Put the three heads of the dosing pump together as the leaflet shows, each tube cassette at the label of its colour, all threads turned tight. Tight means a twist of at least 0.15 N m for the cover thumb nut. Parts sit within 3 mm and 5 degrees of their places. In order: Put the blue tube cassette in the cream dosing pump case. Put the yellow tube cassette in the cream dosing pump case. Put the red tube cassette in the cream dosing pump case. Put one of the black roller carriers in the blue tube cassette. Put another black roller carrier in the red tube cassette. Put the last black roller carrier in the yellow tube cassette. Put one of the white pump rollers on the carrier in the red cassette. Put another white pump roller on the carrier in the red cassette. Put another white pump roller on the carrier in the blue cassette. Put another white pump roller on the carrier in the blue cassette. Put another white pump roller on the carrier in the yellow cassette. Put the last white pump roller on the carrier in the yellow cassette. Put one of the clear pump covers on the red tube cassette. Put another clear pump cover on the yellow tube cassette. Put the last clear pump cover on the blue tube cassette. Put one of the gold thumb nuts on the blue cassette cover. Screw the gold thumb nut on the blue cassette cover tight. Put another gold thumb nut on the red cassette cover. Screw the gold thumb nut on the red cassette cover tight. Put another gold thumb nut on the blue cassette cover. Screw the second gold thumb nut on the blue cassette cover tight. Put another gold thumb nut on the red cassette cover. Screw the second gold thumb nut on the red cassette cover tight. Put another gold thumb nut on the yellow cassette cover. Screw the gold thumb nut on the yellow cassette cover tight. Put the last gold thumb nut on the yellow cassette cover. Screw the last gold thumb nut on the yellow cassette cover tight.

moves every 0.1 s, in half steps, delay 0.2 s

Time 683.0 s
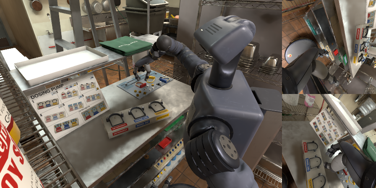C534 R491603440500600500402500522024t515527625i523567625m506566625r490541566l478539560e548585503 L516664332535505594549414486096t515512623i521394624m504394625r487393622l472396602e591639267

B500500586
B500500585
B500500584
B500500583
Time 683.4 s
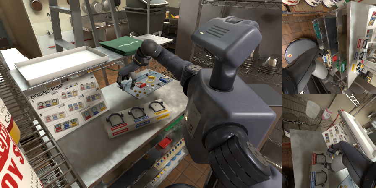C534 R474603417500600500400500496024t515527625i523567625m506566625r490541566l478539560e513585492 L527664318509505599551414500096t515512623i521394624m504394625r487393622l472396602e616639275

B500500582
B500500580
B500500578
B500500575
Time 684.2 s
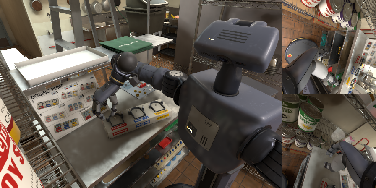C534 R461603363500600500414500449024t515527625i523567625m506566625r490541566l478539560e461585450 L554664301461505592545414524096t515512623i521394624m504394625r487393622l472396602e652639304

B500500558
B500500554
B500500549
B500500545
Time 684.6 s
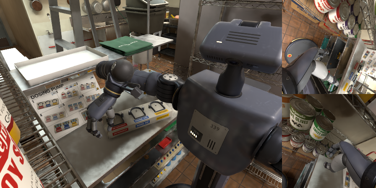C534 R463603345500600500423500436024t515527625i523567625m506566625r490541566l478539560e448585429 L564664299447505585541414531096t515512623i521394624m504394625r487393622l472396602e662639319

B500500541
B500500536
R499500503 B500500531
B500500526
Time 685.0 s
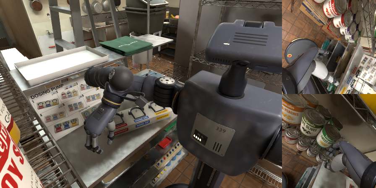C534 R466603330500600500433500426024t515527625i523567625m506566625r490541566l478539560e441585412 L573664299436505576536414536096t515512623i521394624m504394625r487393622l472396602e667639331

B500500521
B500500515
L498500501 B500500510
hold
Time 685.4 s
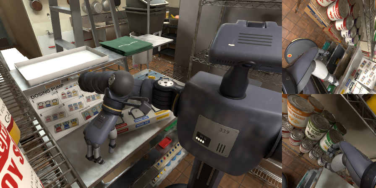C534 R468603324500600500437500422024t515527625i523567625m506566625r490541566l478539560e438585404 L577664299431505572534414538096t515512623i521394624m504394625r487393622l472396602e669639337

hold
hold
B499500500
B492500500
B481500501
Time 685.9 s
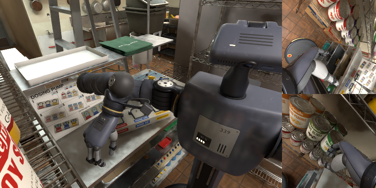C534 R468603324500600500438500422024t515527625i523567625m506566625r490541566l478539560e437585403 L577664299431505572534414538096t515512623i521394624m504394625r487393622l472396602e669639338

B469500501
B459500501
B450500501
B443500502
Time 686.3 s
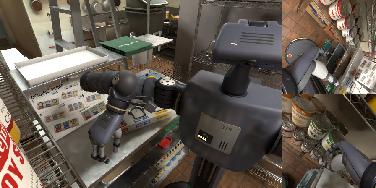C534 R474604331500600501438501422024t515527625i523567625m506566625r490541566l478539560e445585412 L583665306431505572534414538096t515512623i521394624m504394625r487393622l472396602e677639348

B438500502
B436500502
B435500502
B437500502
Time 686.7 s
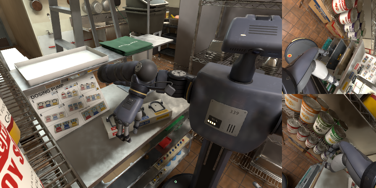C534 R493603354500600500438500421024t515527625i523567625m506566625r490541566l478539560e461585432 L602664329430505572534414539096t515512623i521394624m504394625r487393622l472396602e693639369

B442500501
B449500501
B457500501
B467500501
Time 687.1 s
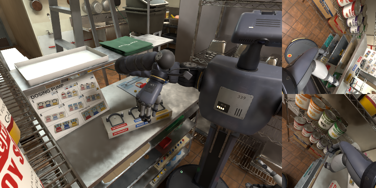C534 R509603374500600500438500421024t515527625i523567625m506566625r490541566l478539560e477585452 L618664350430505571534414539096t515512623i521394624m504394625r487393622l472396602e709639390

B478500501
B490500500
B498500496
B501500487
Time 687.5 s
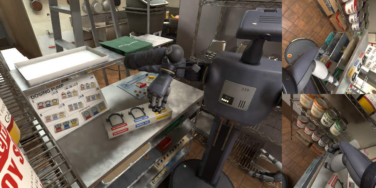C534 R516603382500600500439500421024t515527625i523567625m506566625r490541566l478539560e483585460 L625664359430505571534414539096t515512623i521394624m504394625r487393622l472396602e715639399

B501500475
B500500464
R502498508 B500500455
B500500447
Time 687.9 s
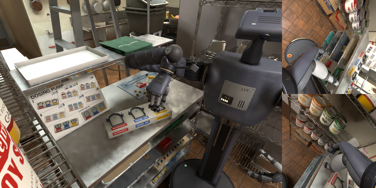C534 R513603388500600500434500425024t515527625i523567625m506566625r490541566l478539560e486585468 L620665357435505576536414537096t515512623i521394624m504394625r487393622l472396602e713639392

L497500499 B500500440
B500500433
B500500428
B500500424
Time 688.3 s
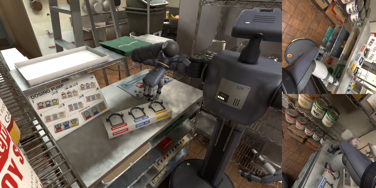C534 R508603408500600500421500438024t515527625i523567625m506566625r490541566l478539560e496585492 L608665358449505586542414530096t515512623i521394624m504394625r487393622l472396602e706639375

B500500422
B500500422
R500500500 B500500423
B500500425
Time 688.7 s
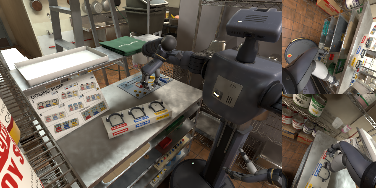C534 R508603432500600500410500456024t515527625i523567625m506566625r490541566l478539560e516585519 L595664362468505595547414520096t515512623i521394624m504394625r487393622l472396602e693639356

B500500428
B500500434
B500500441
B500500449
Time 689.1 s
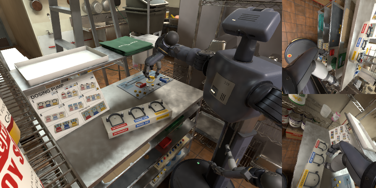C534 R512603456500600500403500477024t515527625i523567625m506566625r490541566l478539560e540585539 L582664369490505599550414509096t515512623i521394624m504394625r487393622l472396602e676639342

R499500497 B500500457
B500500467
B500500477
L501500498 B500500488
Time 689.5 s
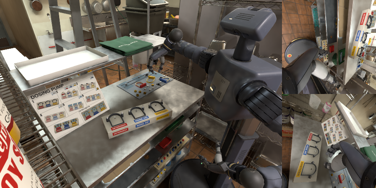C534 R518603472500600500400500492024t515527625i523567625m506566625r490541566l478539560e556585549 L575664375505505600551414502096t515512623i521394624m504394625r487393622l472396602e665639335

R499500497
hold
hold
hold
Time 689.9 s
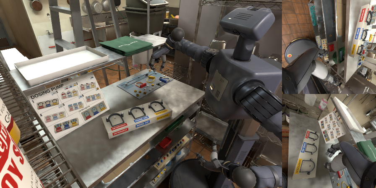C534 R520603475500600500400500495024t515527625i523567625m506566625r490541566l478539560e558585550 L573664377508505600551414500096t515512623i521394624m504394625r487393622l472396602e663639334

hold
E498500
E483499
E456497
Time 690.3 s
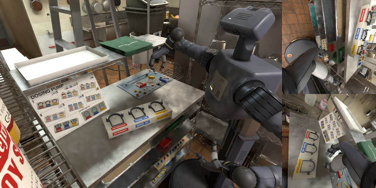C534 R520603475500600500400500495024t515527625i523567625m506566625r490541566l478539560e558585550 L573664376508505600551414500096t515512623i521394624m504394625r487393622l472396602e663639334

E422494
E391492
E371491
E364491
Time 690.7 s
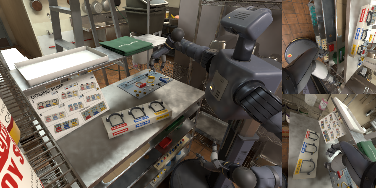C534 R520603475500600500400500495024t515527625i523567625m506566625r490541566l478539560e558585550 L573664376508505600551414500096t515512623i521394624m504394625r487393622l472396602e663639334

E371491
E392492
E424495
hold
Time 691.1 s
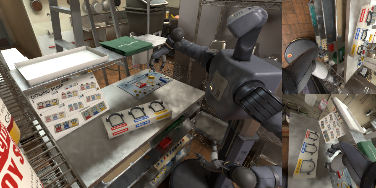C534 R520603475500600500400500495024t515527625i523567625m506566625r490541566l478539560e558585550 L573664376508505600551414500096t515512623i521394624m504394625r487393622l472396602e663639334

hold
hold
hold
hold
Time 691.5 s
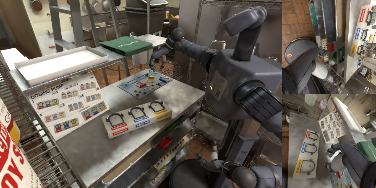C534 R520603475500600500400500495024t515527625i523567625m506566625r490541566l478539560e558585550 L573664376508505600551414500096t515512623i521394624m504394625r487393622l472396602e663639334

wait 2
R489520519500506500500
R479542537500510500500
R472560555500514500500
R467570565500518500500
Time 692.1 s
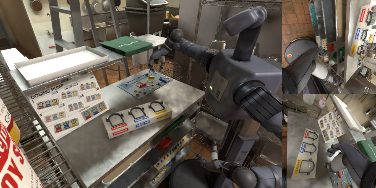C534 R517609480500600500400500500024t515527625i523567625m506566625r490541566l478539560e563587552 L573664376508505600551414500096t515512623i521394624m504394625r487393622l472396602e663639334

R465576569500520500500
R464576567501520502500
R461574567501518502500
R462574568498518501500
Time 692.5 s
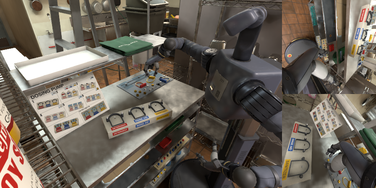C534 R510624493501600500401501513024t515527625i523567625m506566625r490541566l478539560e576591558 L573664376508505600551414500096t515512623i521394624m504394625r487393622l472396602e663639334

R465576569498520501500
R471576569501520502500
R474576570501520502500
R476576570501520502500
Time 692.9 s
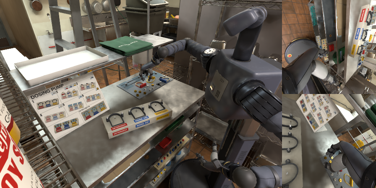C534 R502643510501600500404501528024t515527625i523567625m506566625r490541566l478539560e583592559 L573664376508505600551414500096t515512623i521394624m504394625r487393622l472396602e663639334

R479578570501520502500
R483578572498520501500
R487572577498522501500
R492564583501524502500
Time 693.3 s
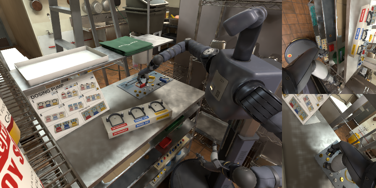C534 R498658523501600500409501541024t515527625i523567625m506566625r490541566l478539560e586593560 L573664376508505600551414500096t515512623i521394624m504394625r487393622l472396602e663639334

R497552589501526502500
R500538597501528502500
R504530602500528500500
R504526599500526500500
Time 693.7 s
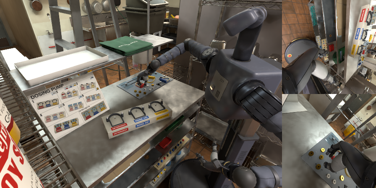C534 R497670546500600500420500560024t515527625i523567625m506566625r490541566l478539560e587593560 L573664376508505600551414500096t515512623i521394624m504394625r487393622l472396602e663639334

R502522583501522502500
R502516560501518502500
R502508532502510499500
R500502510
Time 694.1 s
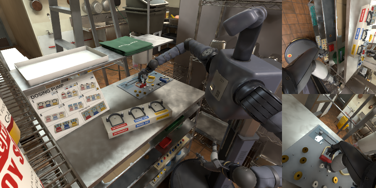C534 R498675562500600500430500571024t515527625i523567625m506566625r490541566l478539560e588593560 L573664377508505600551414500096t515512623i521394624m504394625r487393622l472396602e663639334

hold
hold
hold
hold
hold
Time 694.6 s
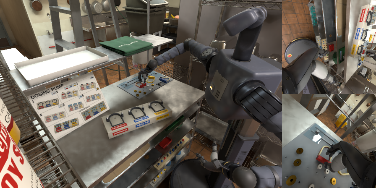C534 R498675563500600500430500571024t515527625i523567625m506566625r490541566l478539560e588594560 L573664376508505600551414500096t515512623i521394624m504394625r487393622l472396602e663639334

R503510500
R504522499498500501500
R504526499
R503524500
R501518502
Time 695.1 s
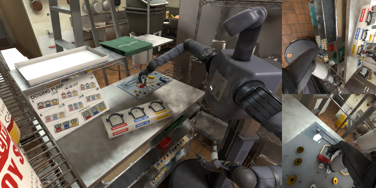C534 R498678563500600499430500571024t515527625i523567625m506566625r490541566l478539560e587594560 L573664376508505600551414500096t515512623i521394624m504394625r487393622l472396602e663639334

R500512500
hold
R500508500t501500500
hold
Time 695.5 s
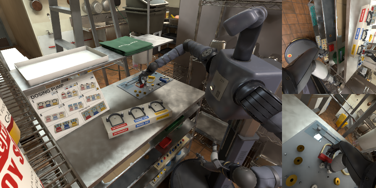C534 R498681563500600499430500571023t514528624i523567625m506566625r490541566l478539560e586595560 L573664376508505600551414500096t515512623i521394624m504394625r487393622l472396602e663639334

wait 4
R500498500
R500490500t502500500
R498482501
R500478500t499500500
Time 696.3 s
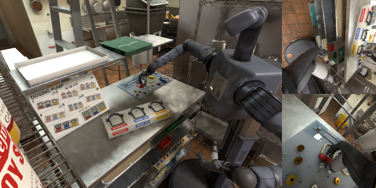C534 R498680563500600499430500571024t515527624i523567625m506566625r490541566l478539560e587595560 L573664377508505600551414500096t515512623i521394624m504394625r487393622l472396602e663639334

R502476499t499500500
R500478500
R500488500
hold
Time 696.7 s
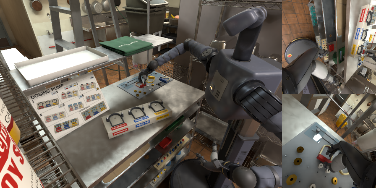C534 R498675563500600500430500572024t515527624i523567625m506566625r490541566l478539560e588593560 L573664376508505600551414500096t515512623i521394624m504394625r487393622l472396602e663639334

hold
hold
hold
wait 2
R500486500
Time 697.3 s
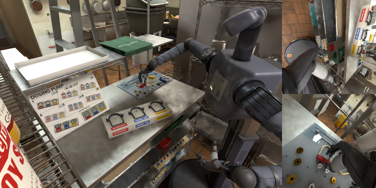C534 R498675563500600500430500571024t515527624i523567625m506566625r490541566l478539560e589593560 L573664376508505600551414500096t515512623i521394624m504394625r487393622l472396602e663639334

R501476502500498500500
R515480506501486502500
R530494512500472500500
R536502517502466499500
